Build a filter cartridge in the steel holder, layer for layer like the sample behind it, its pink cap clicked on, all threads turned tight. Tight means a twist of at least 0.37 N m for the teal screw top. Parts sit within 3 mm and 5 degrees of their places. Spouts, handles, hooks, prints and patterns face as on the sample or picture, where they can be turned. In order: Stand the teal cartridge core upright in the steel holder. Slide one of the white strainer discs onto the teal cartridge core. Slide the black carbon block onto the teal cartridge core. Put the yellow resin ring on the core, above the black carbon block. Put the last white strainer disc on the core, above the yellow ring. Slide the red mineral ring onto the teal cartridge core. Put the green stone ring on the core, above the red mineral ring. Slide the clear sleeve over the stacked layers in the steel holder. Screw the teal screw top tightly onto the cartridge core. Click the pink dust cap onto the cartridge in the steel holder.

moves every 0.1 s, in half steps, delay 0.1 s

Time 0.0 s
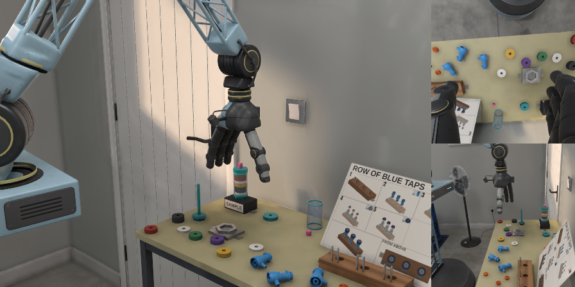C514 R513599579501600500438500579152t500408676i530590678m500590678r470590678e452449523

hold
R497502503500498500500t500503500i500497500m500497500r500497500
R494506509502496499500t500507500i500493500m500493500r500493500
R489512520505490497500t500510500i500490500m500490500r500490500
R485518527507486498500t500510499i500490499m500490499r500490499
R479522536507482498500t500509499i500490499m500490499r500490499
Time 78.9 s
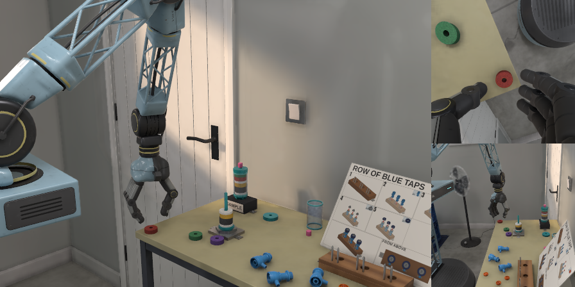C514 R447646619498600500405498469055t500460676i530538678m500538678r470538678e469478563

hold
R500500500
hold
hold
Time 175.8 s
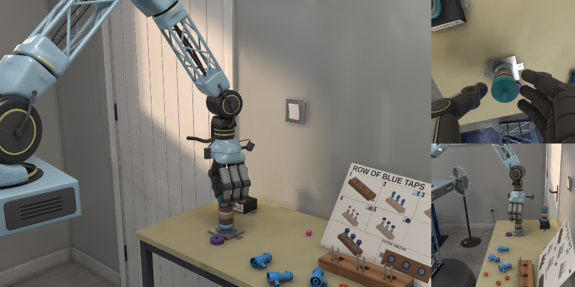C514 R504632615500600498548498412056t500460675i530539678m500540678r470539677e443471582

hold
Rt500500501i500499500m500499500r500499500
R498500500502500499500t500502500r500499500
R498502500503500497500t500507498i500496499m500497499r500497499
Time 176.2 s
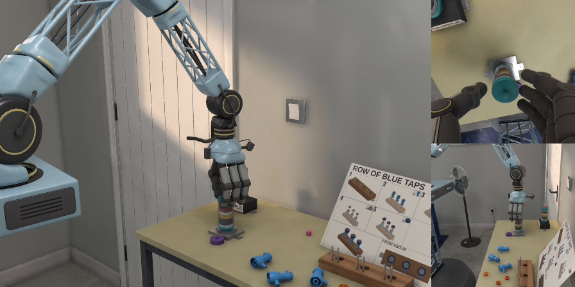C514 R503632615500600498548498412055t500460676i530539678m500538678r470539678e442472583

R499500498501500496500t500503500i500497500m500497500r500498500
Rt500505500i500495500m500495500r500495500
Rt500504500i500496500
Rt500505500i500495500m500495500r500496500
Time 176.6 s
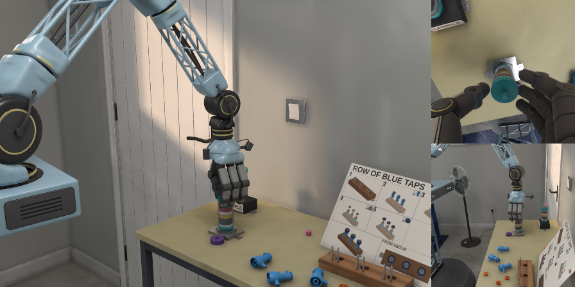C514 R503632615502600499548498412047t500465676i530534678m500535678r470535678e442471582

Rt500505500i500496500m500501500r500496500
Rt500499500i500496500r500496500
Ri500496500r500496500
Rt500498500i500496500r500496500
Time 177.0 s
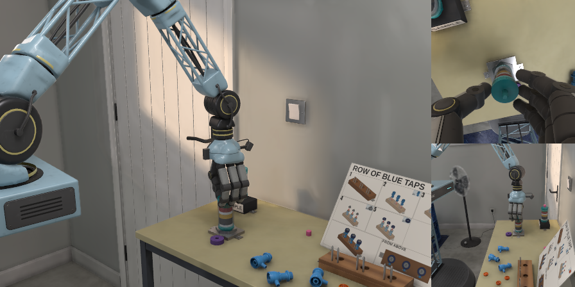C514 R503632615502600499548498412045t500467676i530529678m500536678r470530678e442471582

Ri500496500r500496500
Ri500496500r500496500
Ri500496500r500496500
Ri500496500r500496500
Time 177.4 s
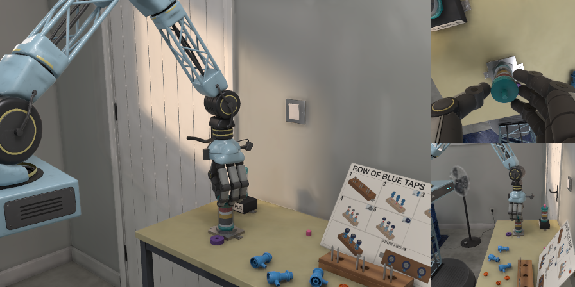C514 R503632615502600499548498412046t500466676i530525678m500536678r470526678e442471582

Ri500496500r500496500
Ri500496500r500496500
Ri500496500r500496500
Ri500496500r500496500
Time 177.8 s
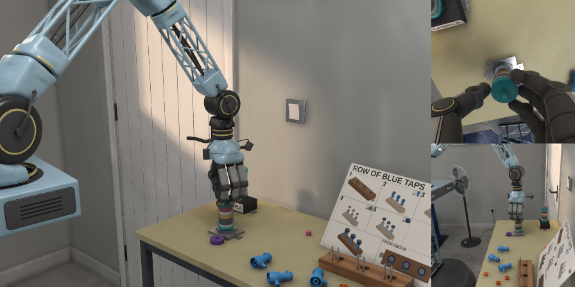C514 R503632615502600499548498412046t500466676i530520678m500536678r470521678e442471582

Ri500496500r500496500
Ri500496500r500496500
Ri500496500r500496500
Ri500495500r500496500
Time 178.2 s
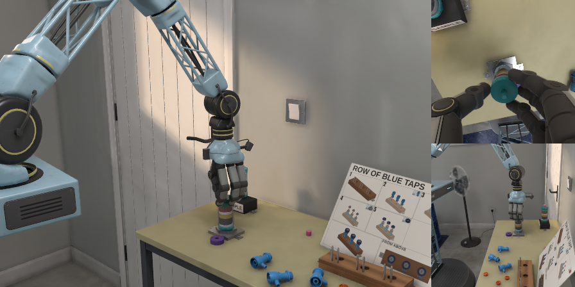C514 R503632615502600499548498412046t500466676i530515678m500536678r470516678e442471582

Ri500495500r500496500
Ri500495500r500496500
Ri500495500r500501500
Ri500494500
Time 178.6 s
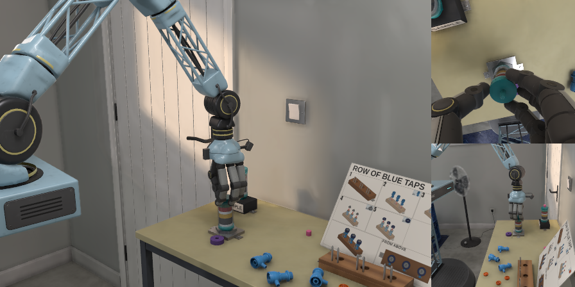C514 R503632615502600499548498412047t500465676i530512679m500536678r470513678e442471582

Rt500512497i500494497m500494499r500494498
Rt500522493i500490495m500489498r500488496
Rt500520494r500490496
R500500500t500521493i500488494m500491498r500489496
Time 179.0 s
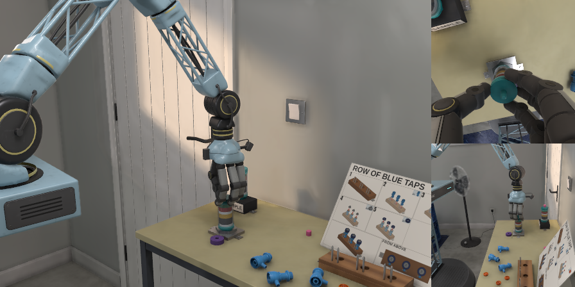C514 R503632615502600499548498412041t500468675i530510678m500533677r470512678e442471582

hold
Rt500521493i500488495m500489498r500488496
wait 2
R500500500500514500500
R502500499500528498500
R502502500502534499500
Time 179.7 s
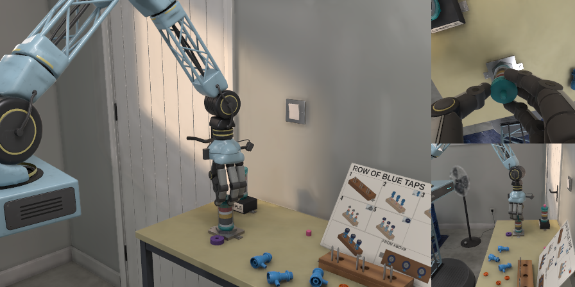C514 R503632615502600498543498410041t500468675i530510678m500533678r470512678e441471583

R502500500502534499500t500523492m500488497r500487494
R502500499500524500500t500525491i500487494m500485496r500487494
Rt500527490i500486494m500481495r500492497
Rt500528488i500486493m500480494
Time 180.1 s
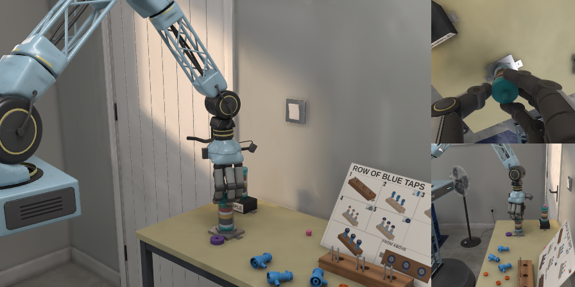C514 R503632615502600498526498403041t500470675i530508677m500535678r470506675e439472585

hold
Rt500528489
R500500500502508499500
R502500499502514499500
R502500499500520498500
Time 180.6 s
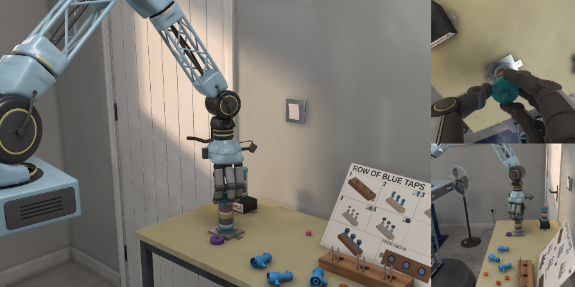C514 R503632615502600499526498403041t500471675i530508677m500535678r470506675e440472585

R502502500500522498500
R502502500500518498500i500489495m500478494
hold
Ri500492496
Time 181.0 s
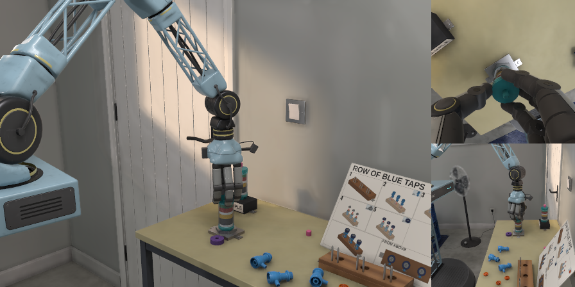C514 R504632615502600498515498401041t500471675i530504676m500535678r470508676e438472587

R500502500502504500500
hold
hold
hold
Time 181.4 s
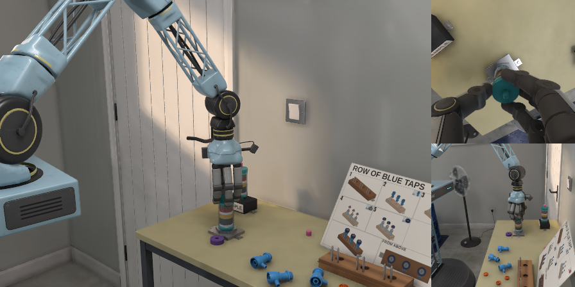C514 R504632615502600499514499401041t500471675i530504676m500535678r470508676e438472586

Ri500493497m500477493r500490496
Rt500525491i500494498m500482495r500491497
Rt500520493i500498499m500485496r500494498
Rt500513496i500499499m500489497r500497499
Rt500504499i500500499m500496499r500499500
R500502498t500499500i500500499m500499500r500499500
Ri500501500m500500501r500499500
Rm500501500r500501500
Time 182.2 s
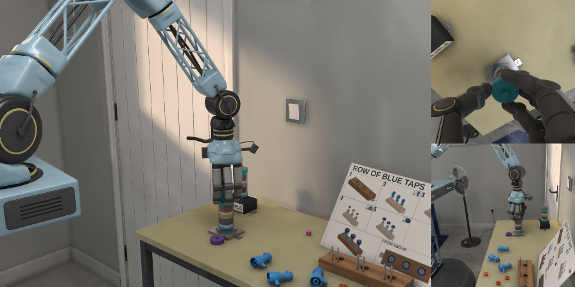C514 R504632615502600499513499401045t500468675i530505676m500537678r470509676e438472586

Rt500500499i500502501
Rt500499500i500503501m500502500r500503500
R500502500i500504501
Rt500499500i500505501m500501500
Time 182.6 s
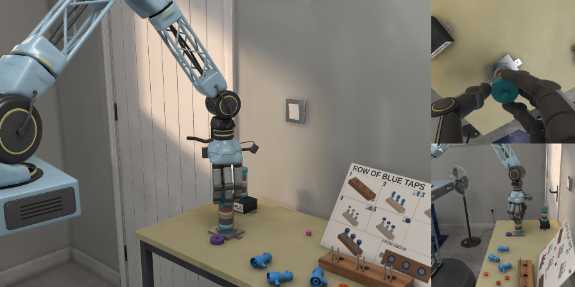C514 R504632615502600499513499401047t500468675i530505676m500538678r470511676e438472586

Rt500500499m500499500
Rt500501500i500505501
Rt500502500i500505501
Rt500503500
Rt500503500i500505502
Rt500501500i500507502m500500499r500502500
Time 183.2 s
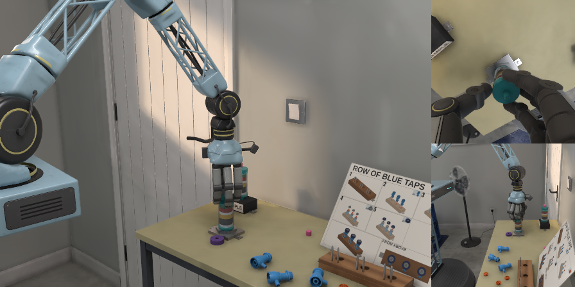C514 R504632615502600499513499401046t500469675i530507675m500538679r470512676e438472586

R499502504i500508502m500501499
R499502506i500509502r500502501
R499502506t500497501i500516503m500502500r500510502
Ri500522503m500501500r500515502
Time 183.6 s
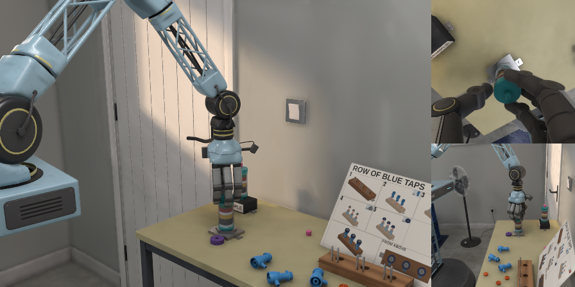C514 R504632616502600499513499401049t500470675i530511676m500542678r470516676e438472587

R501502502t500497501i500527503r500521502
Ri500530502m500496499r500521501
Ri500527501m500494499r500517500
Ri500504500m500497500r500502500
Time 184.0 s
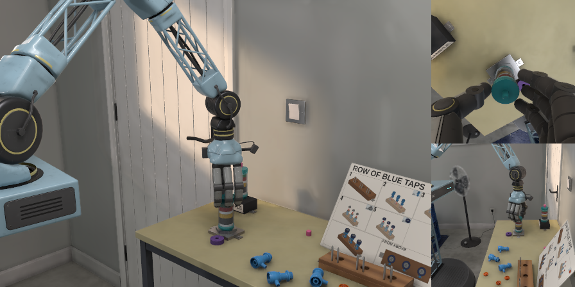C514 R504633616502600499513499401052t500467676i530538678m500542678r470536678e438473587

Ri500492500r500494500
Rt500499500i500488500r500492500
hold
R498500500t500494500i500501500m500504500r500503500
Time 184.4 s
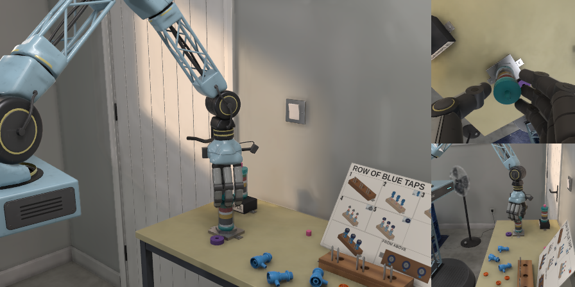C514 R504632616502600499513499401051t500467676i530534678m500541678r470533678e438473587

R495498497t500494500i500504500m500506500r500505500
R491498494500500502500m500505500
R489496493t500497500m500501500
R491498494m500499500
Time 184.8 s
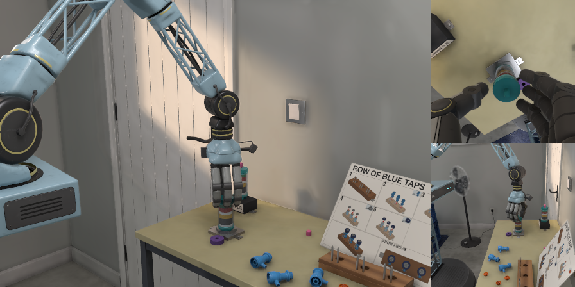C514 R503632616501600499513499401061t500462676i530537678m500546678r470537678e438472586

R495498497m500497500
Rm500497500
R500500500i500499500m500499500
Rt500503500i500497500m500497500r500497500
Rm500495500
Ri500498500
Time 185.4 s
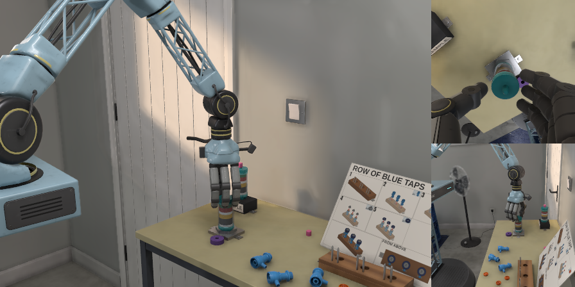C514 R502632615501600499513499401057t500462676i530536678m500542678r470536678e437472586

Rt500501500m500495500
Rm500495500
Rt500503500i500498500m500499500r500499500
Rt500501500m500499500
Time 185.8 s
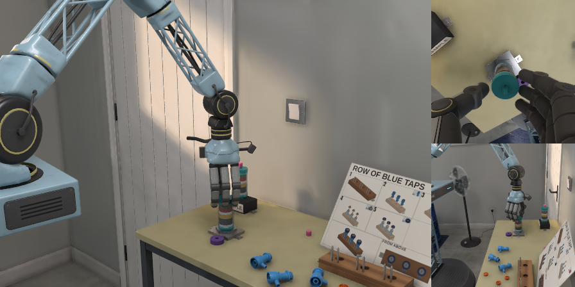C514 R502632615501600499513499401050t500463676i530535678m500536678r470535678e437472586

Rt500505500i500495500m500496500r500495500
Rt500507500i500492500m500492500r500492500
Rt500510500i500490500m500490500r500489500
Rt500502500i500495500m500501500r500495500
Rt500498500i500499500r500495500
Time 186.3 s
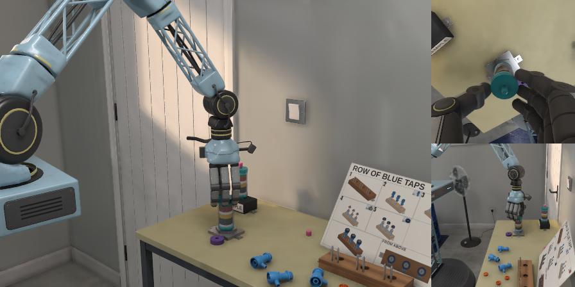C514 R502632615501600499513499401041t500468676i530527678m500533679r470527678e437472586

Rt500508497i500495498m500494498r500497499
Rt500520494i500490497m500487497r500492498
Rt500525491i500487496m500485496r500491496
Rt500522492r500493497
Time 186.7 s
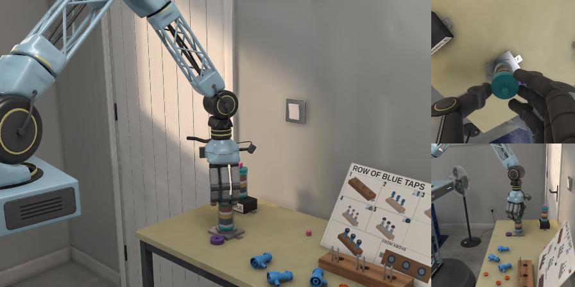C514 R502632615501600499513499401039t500471675i530526678m500534678r470520677e437472586

Ri500486496m500483496
Rt500521493r500498500
Rt500522492m500482496
Ri500485495r500498500
Rt500522492i500484495m500481496
R500500500500504500500t500523491m500480495
R500500502500516500500i500483495r500499500
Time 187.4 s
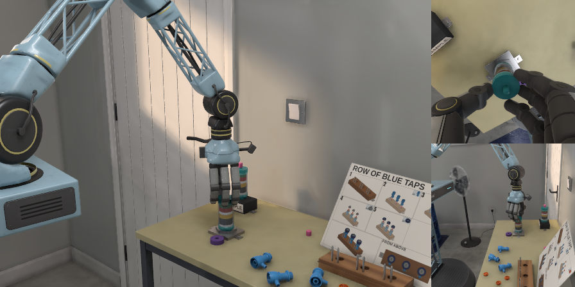C514 R502632615501600499513499401039t500472675i530526678m500534679r470513674e437472586

R500500502500528500500t500524491
R501500502500534500500
R501500502500532500500t500527489i500481494m500478494r500497499e496506507
R500500502500522500500t500528489m500476494
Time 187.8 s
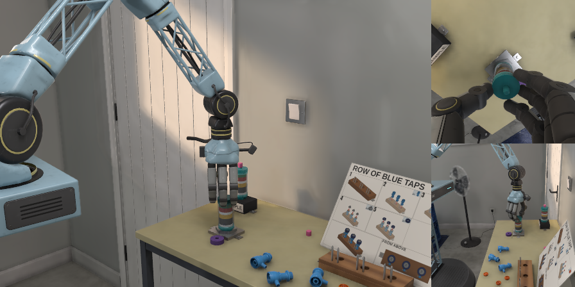C514 R502632615501600498498498400039t500472675i530526678m500535679r470513674e436473588

R498500500t500528488i500483494m500475493
hold
hold
R500502498
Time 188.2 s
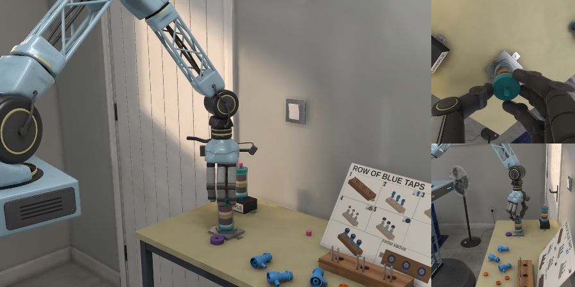C514 R502632616501600498489498401040t500473675i530524678m500536679r470510674e435473589

R502502499
hold
hold
hold
R502502499502512500500
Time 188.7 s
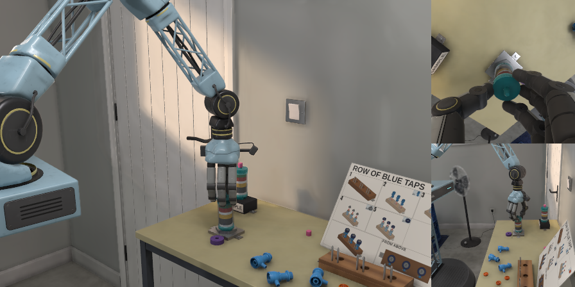C514 R502632616501600498489498401040t500473675i530524678m500536679r470510674e436473589

R502502499502524500500
R504502501500530500500
R502502500500528500500t500526489i500485495m500473492
R500502500500520500500
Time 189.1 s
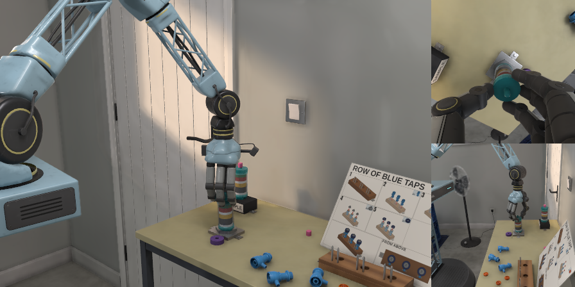C514 R503632616500600498474498403040t500474674i530523677m500537679r470510674e435474591

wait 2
R500500500t500520493i500490497m500478495
Rt500507498i500497499m500492499
R502500500t500499500i500501500m500500501
Rm500501500r500501500
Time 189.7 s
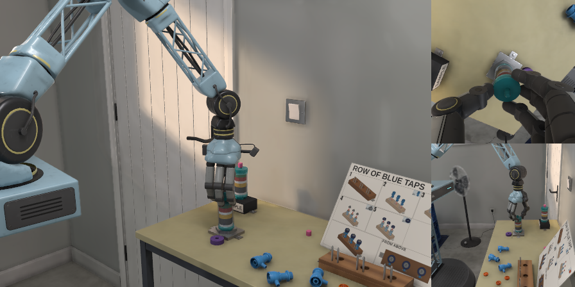C514 R503632616500600498471498404041t500473675i530522678m500538679r470510674e434475591

Ri500501500r500502500
Rt500499500i500501500m500500499r500502500
Rt500498500i500503500m500502500r500504501
Rt500496500i500505500m500504500r500506501
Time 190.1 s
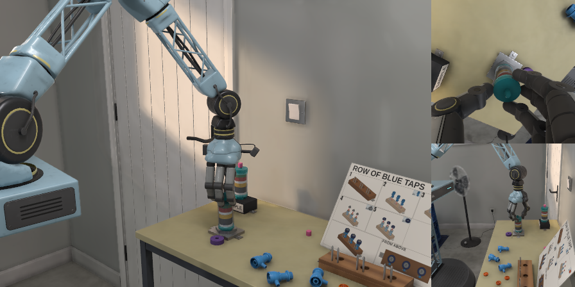C514 R503632616500600498470498405045t500471675i530524678m500540679r470511673e434475591

Rt500496500
Rm500501500r500502500
Ri500504500m500498499r500506501
Rt500498500i500504500r500513502
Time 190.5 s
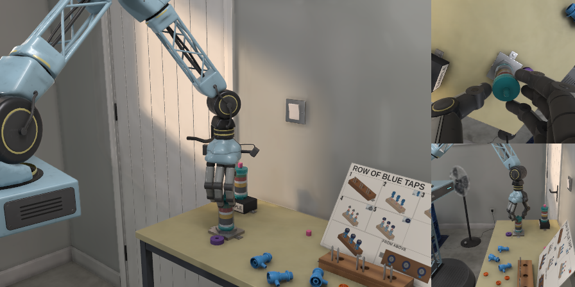C514 R503632616500600498470499405052t500467675i530529678m500543679r470516674e434475591

Rt500494501i500507500m500501499r500518503
Rt500494501i500506501r500515503
Ri500505500m500501500r500510502
Rt500497500m500499500
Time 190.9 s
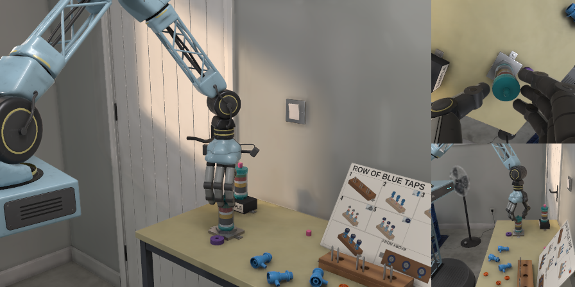C514 R503632616500600498470499405056t500463676i530535678m500542678r470532677e434475591

Rm500498500
Rm500497500
Rm500497500
Rm500497500
Rm500497500
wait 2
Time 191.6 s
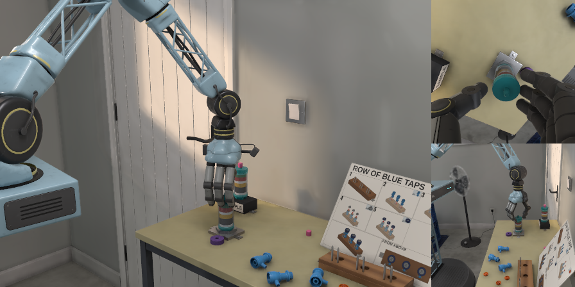C514 R503632616500600498470499405054t500460676i530538678m500538678r470537678e434475591

R499500498500500502500
R495500497498500501500t500501500i500499500m500498500r500498500
R492498498t500502500r500499500
R491498502498500501500t500507499i500496500m500496499r500496499
R495498503t500501500i500499500m500498500r500499500
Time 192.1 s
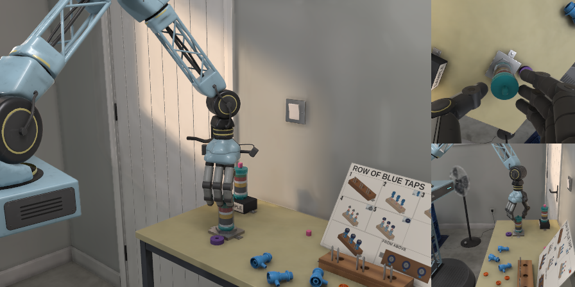C514 R502632616499600497470497405052t500461676i530537678m500537678r470536678e434475591

Rt500503500i500499500m500498500r500498500
Rt500499500m500500501r500501500
Rt500501500i500499500m500498500r500499500
Rt500504500i500495500m500495500r500495500
Rm500494499r500495500
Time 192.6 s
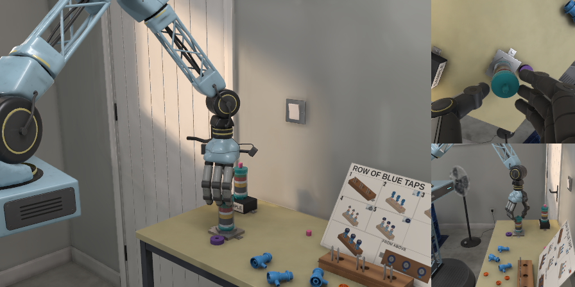C514 R502632616499600497470497405048t500464675i530535678m500535678r470534678e433475592

Rt500504500i500495500m500500499r500495500
Rt500504500i500496500m500502500r500495500
Rt500499500i500496500r500495500
Ri500496500r500495500
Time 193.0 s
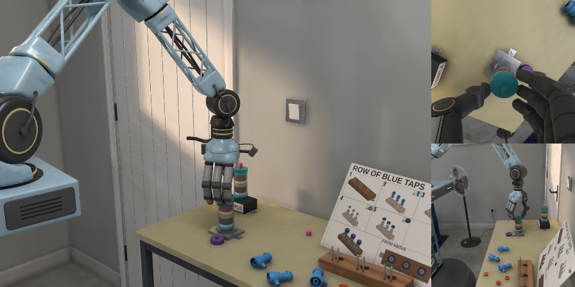C514 R502632616499600497470497405042t500468675i530530678m500533678r470528678e433475592

Ri500500501r500495500
Ri500501500r500495500
Rr500495500
Rr500495500
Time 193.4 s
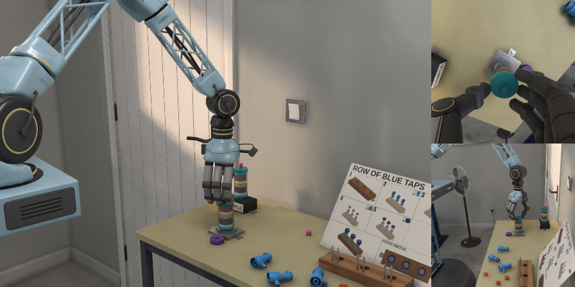C514 R502632616499600497470497405044t500466676i530528678m500534678r470523678e433475592

Rr500495500
Rr500495500
Rr500495500
Rr500495500
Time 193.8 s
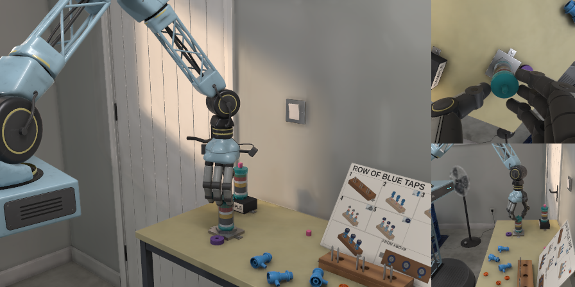C514 R502632616499600497470497405045t500466676i530529678m500534678r470517678e433475592

Rr500495500
Rr500495500
Rr500495500
Rm500499500r500500499
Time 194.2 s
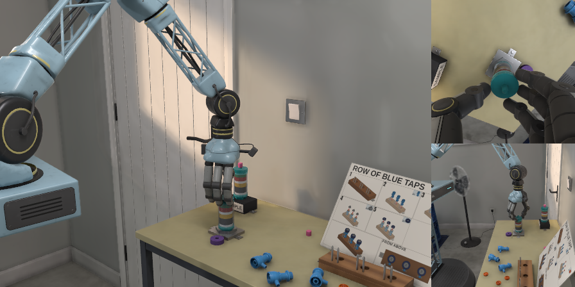C514 R502632616499600497470497405045t500466676i530529678m500534678r470510678e433475592

Rt500512497i500494498m500493498r500496497
Rt500523493i500488497m500487497r500491495
Rt500530488i500484495m500483495r500487494
Rt500526489
